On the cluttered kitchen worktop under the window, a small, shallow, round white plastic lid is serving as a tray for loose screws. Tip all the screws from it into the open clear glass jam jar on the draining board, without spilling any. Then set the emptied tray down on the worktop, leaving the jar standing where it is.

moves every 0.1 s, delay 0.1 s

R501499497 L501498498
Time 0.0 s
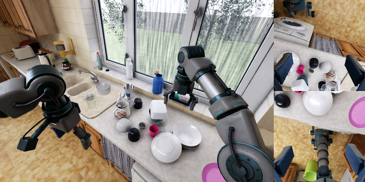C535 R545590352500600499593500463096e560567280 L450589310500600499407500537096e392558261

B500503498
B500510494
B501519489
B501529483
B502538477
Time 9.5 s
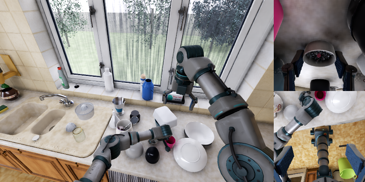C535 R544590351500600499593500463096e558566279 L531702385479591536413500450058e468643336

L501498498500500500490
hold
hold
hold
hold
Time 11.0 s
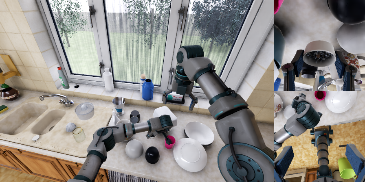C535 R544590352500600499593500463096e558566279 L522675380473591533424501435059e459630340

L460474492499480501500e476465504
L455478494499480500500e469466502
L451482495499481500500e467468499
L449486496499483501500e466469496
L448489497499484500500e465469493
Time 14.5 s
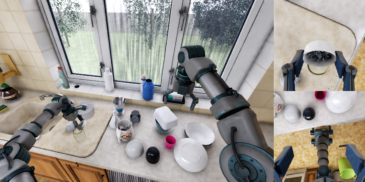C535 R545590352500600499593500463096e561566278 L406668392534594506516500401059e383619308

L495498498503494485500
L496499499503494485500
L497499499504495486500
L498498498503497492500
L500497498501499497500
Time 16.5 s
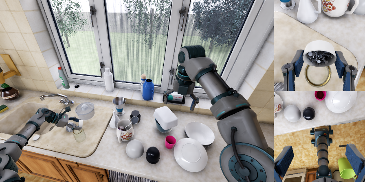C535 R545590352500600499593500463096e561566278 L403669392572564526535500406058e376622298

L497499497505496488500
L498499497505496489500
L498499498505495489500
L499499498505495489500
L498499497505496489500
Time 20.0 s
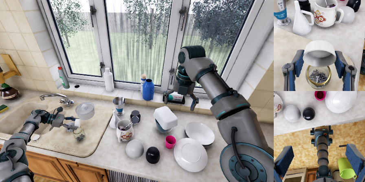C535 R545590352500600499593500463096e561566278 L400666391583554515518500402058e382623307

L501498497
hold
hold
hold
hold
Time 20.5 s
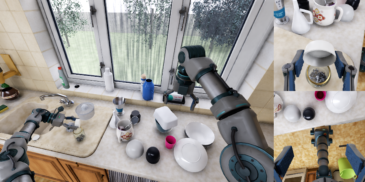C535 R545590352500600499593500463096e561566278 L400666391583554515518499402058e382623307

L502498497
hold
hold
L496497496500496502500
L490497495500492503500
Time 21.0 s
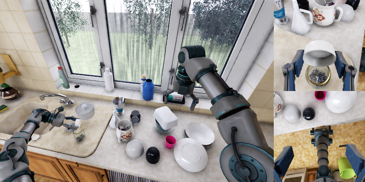C535 R545590351500600499593500463096e561566278 L400666390582555516520500402058e381623305

L483498494500490503500
L479500493499490503500
L479502494499490503500
L481504495499491503500
L486505496500494502500
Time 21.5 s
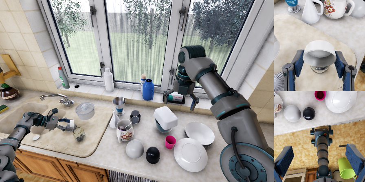C535 R545590352500600499593500463096e561566279 L389668388575560530537500407058e376622297

L492506497
L498505497
L503502498
L506500498
L507498498
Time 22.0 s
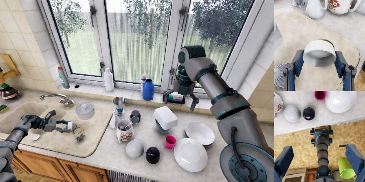C535 R546590352500600499593500463096e561566278 L387671388574560531539500408058e375622296

L508497498
L508497498
L509498499
L509498499
L509497498
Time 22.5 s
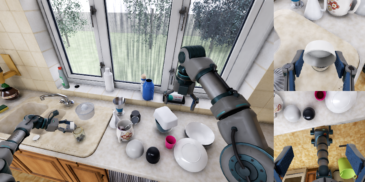C535 R546590352500600499593500463096e561566279 L392671388574560531539500408058e375622295

L510495498
L514491500
L517488501
L518487501
L516487500
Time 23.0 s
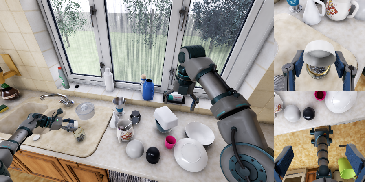C535 R545590352500600499593500463096e561566279 L399667389573560532539501408058e374622293

L509491499
hold
hold
L501498498
L500498498
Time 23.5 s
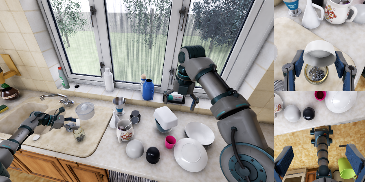C535 R545590352500600499593500463096e561566279 L401665390574560531539500408058e374622293

L494498497
L487499496
L481501495
L477503495
L478505496
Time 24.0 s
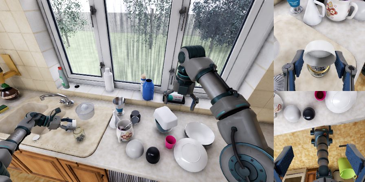C535 R545590352500600499593500463096e561566279 L392666389574560532539500408058e374622294

L482507497
L489507497
L495506497
L501504498
L503501498
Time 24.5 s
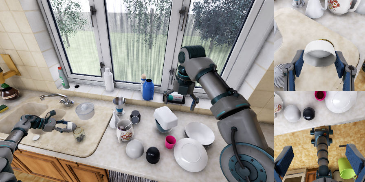C535 R546590352500600499593500463096e561566279 L387671388574560531539500408058e376623296

L505499498
L506498498
L507498498
L507498498
L507497498
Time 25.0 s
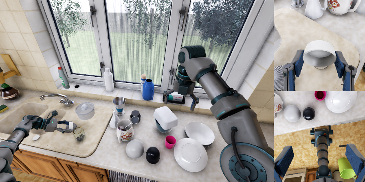C535 R546590352500600499593500463096e561566279 L389671388574560531539500408058e375622295

L508497499
L508498499
L509498498
L508496498
L509494499
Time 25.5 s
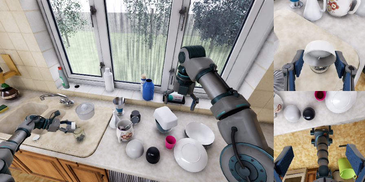C535 R546590352500600499593500463096e561566279 L393671388574560531539500408058e374622294

L513490500
L516487500
L516486501
L514487500
L508491499500500500500
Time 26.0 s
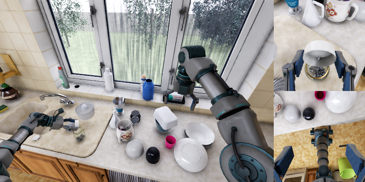C535 R545590352500600499593500463096e561566279 L400666390573560531539500408058e374622293

L503495498
hold
hold
hold
hold
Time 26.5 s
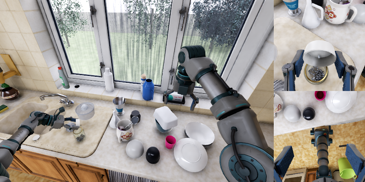C535 R545590352500600499593500463096e561566279 L401665390573560531539500408058e374621293

L500498499
hold
hold
hold
L501498498
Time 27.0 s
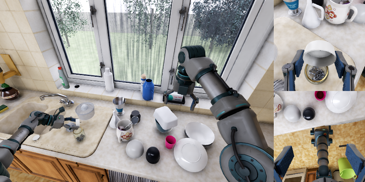C535 R545590352500600499593500463096e561566279 L401665390573560531539500408058e374621293

hold
hold
hold
hold
hold
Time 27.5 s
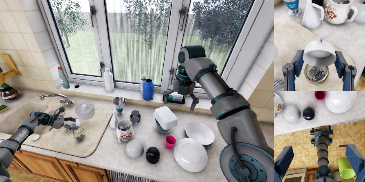C535 R545590352500600499593500463096e561566279 L401665390573560531539500408058e374621293

hold
hold
hold
L502498498 B500501500
L503498499 B500501501
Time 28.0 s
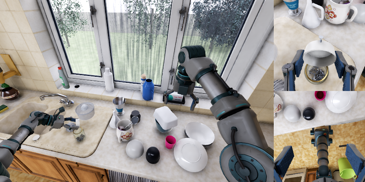C535 R545590352500600499593500463096e561566279 L401665390573560531539500408058e374621293

L505498499 B500502502
L508498500500501500500 B500503504
L510498500 B500505505
L512498501500501500500 B500506506
L515498501500502500500 B500507508
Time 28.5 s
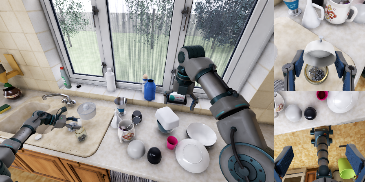C535 R545590352500600499593500463096e560567279 L405665391574560530538500407058e374622294

L518498502500502500500 B500507509
L521498502500502500500 B500508510
L524498501500502500500 B500510512
L525497501500503500500 B501511513
L527497502500503500500 B501512513
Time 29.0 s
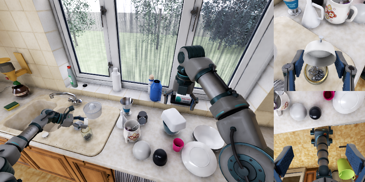C535 R545590352500600499593500463096e560567279 L416665393575561527534500406058e375622298

L529498503500503500500 B500513515
L531498502501503499500 B500513516
L532498501501503499500 B500514516
L534498501500504500500 B500515517
L535498501500504500500 B500515518
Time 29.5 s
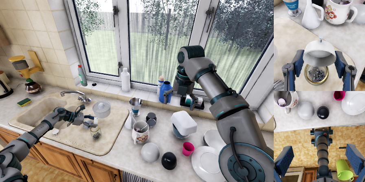C535 R545590352500600499593500463096e560566279 L433665394577560522528500404058e379622303

L536498500500503500500 B500516519
L538497500500503500500 B500516519
L538497499500504500500 B500517519
L538498499500504500500e513498517 B500517520
L539498498500504500500 B501517520
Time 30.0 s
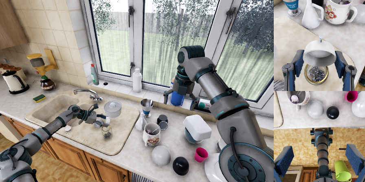C535 R545589352500600499593500463096e560566279 L453665395578560516521500402058e384622310

L538497498501504500500 B501516520
L539498497501504500500 B500517520
L539498496500504500500 B500517520
L538498495500504500500 B500517519
L537498495500504499500 B500516519
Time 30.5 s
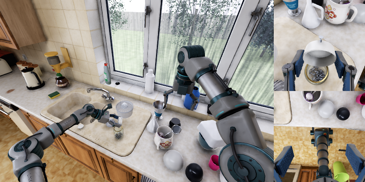C535 R545589352500600499593500463096e560566279 L474665394579561510513500401058e392622319

L536498495500504499500 B500516518
L535498495500503500500 B500515518
L534497494500503500500 B500515517
L532497494501503500500e517498512 B500514517
Re496505504 L530498494501503500500 B500513516
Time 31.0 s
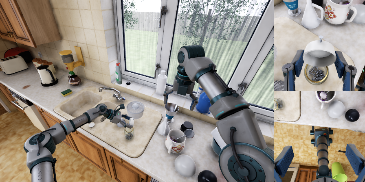C535 R545590351500600499593500463096e560566278 L493666392580560505506500400058e401623325

L528498494500503500500 B500512515
L527498493500503500500 B501512514
L525496494500502500500 B501511512
L522498494500502500500 B500510511
L520498494500502500500 B500509510
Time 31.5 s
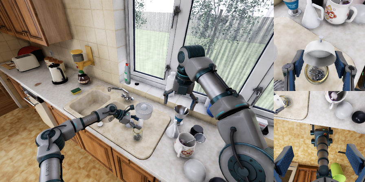C535 R545590351500600499593500463096e560566278 L507665389580560501501500400058e409623330

L518497494501502500500 B500508509
L515498495e511498506 B500506508
L512498496500501500500 B500505507
L510498496 B500504505
L508498497500501500500 B500503503
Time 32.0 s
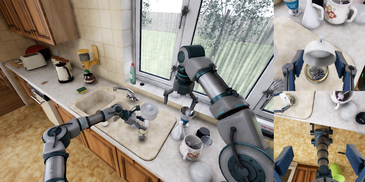C535 R545589351500600499593500463096e560566278 L514665388580560499499500400058e413622333

L505498497 B500502502
hold
hold
R501501496500500501495
R501506498499502503500
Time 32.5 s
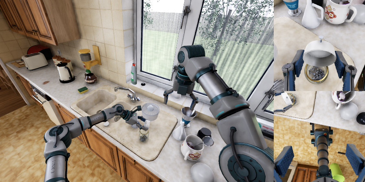C535 R545589351500600499593500463096e560566278 L515665388580560499498500400058e414622333

R501513500498505506487 L500497498
R500520503497508510500e516517512 L500496499
R500525505496510513492e521523514 L500496499
R501525505495511515500e520523513 L500495498
R499522504495510515493e519523512 L499494498
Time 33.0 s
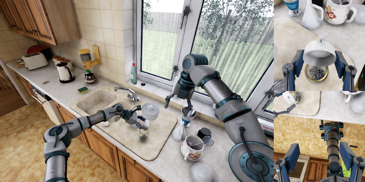C535 R544600355480598494585514449076e570573282 L514664388580560499498500400058e413621333

R498520503496510515500 L498493498
R498519503495511515493 L498492498
R498518503495511515500e518525510 L498492498
R498517504496511514493e519526508 L497492498
R498516504496511514500e520527506 L497493498
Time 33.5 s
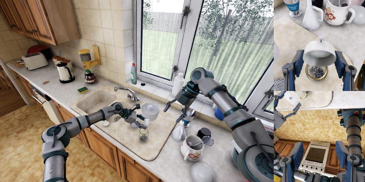C535 R543611358453588492566529431056e583584285 L513661388580560499498500400058e412620332

R497514504495510515494e517527505 L498492498
R497514503495510515500e517528505 L498492498
R498514504495511515494e517530503 L498492498
R498513504496511515500e517532503 L498493499
R497512504496511515494 L498492499
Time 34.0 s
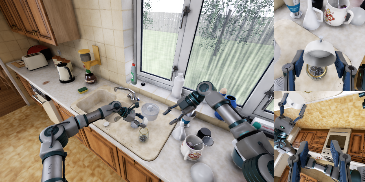C535 R541620362430571497542537417044e595599286 L511657388580560499498500400058e411619332

R497512504495511515500 L498492498
R496511504495511515495e512531500 L498493498
R496510504496510514500e511531498 L498494498
R497510504496510514494e510529498 L499495498
R497509504495511515500e510528496 L500496498
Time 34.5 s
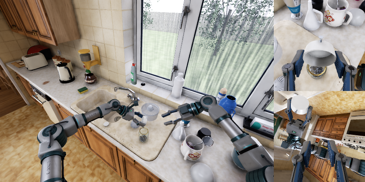C535 R539627365414550507514537408027e604614284 L510655388580560499498500400058e410618331

R496510504495511515494e508535495 L500497498
R496509505496511515500e506533496 L500496499
R496509505495511515500e505529495
R496508504495511515500e503532495
R496509505496511515500e500535495
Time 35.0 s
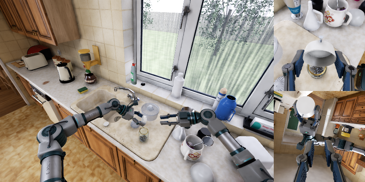C535 R536632369406526522485527405021e609631280 L510654388580560499498500400058e410617331

R495509505496511515500
R495508505495511514500
R495507505495510514500
R495507506496510515500e491534494
R494508506496511515500e489535494
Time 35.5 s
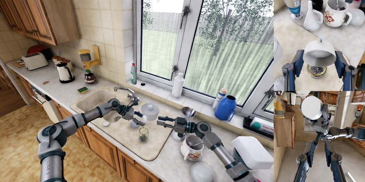C535 R533637373408503540461511409021e608647276 L510654388580560499498500400058e410618331

R493508506495511515500e489530494
R492506506495511514500e488526495
R493506507495511514500e486526496
R494506506496509512500e485523497
R494504505497507510500e483520498
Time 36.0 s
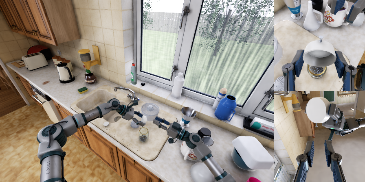C535 R529642378419485557443490418021e603661272 L510654388580560499498500400058e410617331

R493504504499505506500e483515501
R493504504e484510504
R495502502500501501500
hold
hold
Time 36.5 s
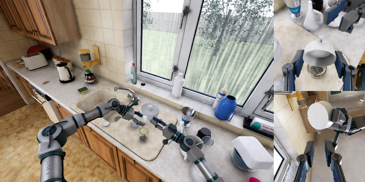C535 R526644380423482561440486421021e598666272 L510654388580560499498500400058e410618331

hold
hold
hold
R501497498
R501496497
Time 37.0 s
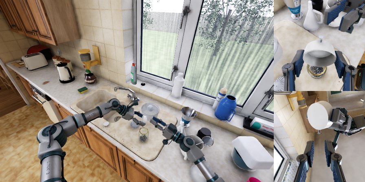C535 R526644380423482561440486421021e598666272 L510654388580560499498500400058e410617331

hold
hold
R497498502
R492497505
R489497507
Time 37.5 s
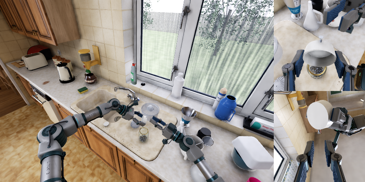C535 R525643381423481561440486421021e596666274 L510654388580560499498500400058e410617331

R488498508
R489497507
R490497506
R493497505
R494497503
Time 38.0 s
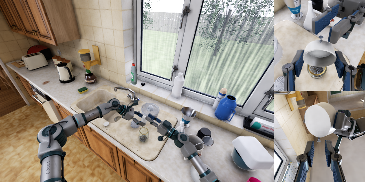C535 R519643386423481561441486421021e590664278 L510654388580560499498500400058e410617331

hold
hold
hold
hold
R499499499500500500494
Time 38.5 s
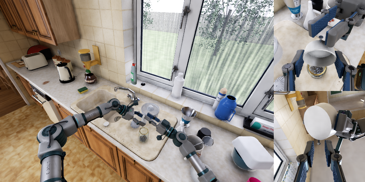C535 R518643386423482561440486421021e589664279 L510654388580560499498500400058e410617331

R498500500500500500490
R499500500
hold
hold
R501498498500500500496
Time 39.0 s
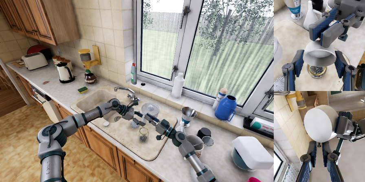C535 R517643387423482561440486421011e588664279 L510654388580560499498500400058e410617331

hold
hold
hold
hold
hold
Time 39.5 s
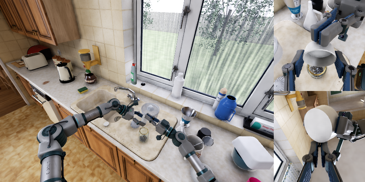C535 R517643387423482561440486421005e589664279 L510654388580560499498500400058e410617331

hold
hold
hold
hold
hold
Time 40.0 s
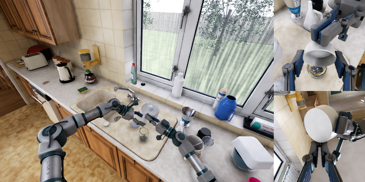C535 R518643387423482561440486421005e589664279 L510654388580560499498500400058e410617331

hold
hold
hold
hold
hold
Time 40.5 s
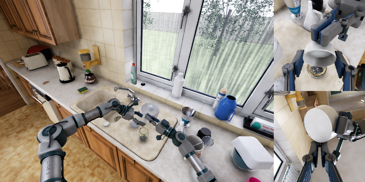C535 R518643387423482561440486421005e589664279 L510654388580560499498500400058e410617331

hold
hold
hold
hold
hold
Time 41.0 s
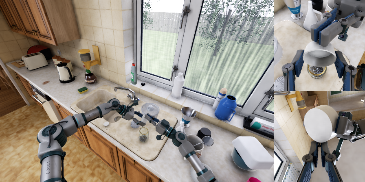C535 R518643387423482561440486421005e589664279 L510654388580560499498500400058e410617331

hold
hold
hold
hold
hold
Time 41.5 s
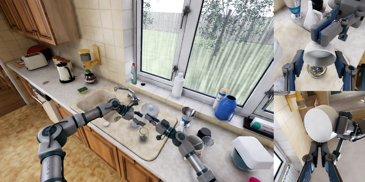C535 R517643387423482561440486421005e589664279 L510654388580560499498500400058e410617331

hold
hold
hold
hold
hold
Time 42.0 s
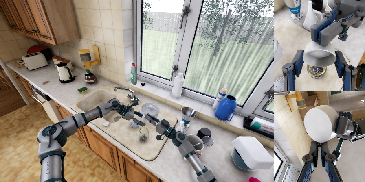C535 R517643387423482561440486421005e589664279 L510654388580560499498500400058e410617331

hold
hold
hold
hold
hold
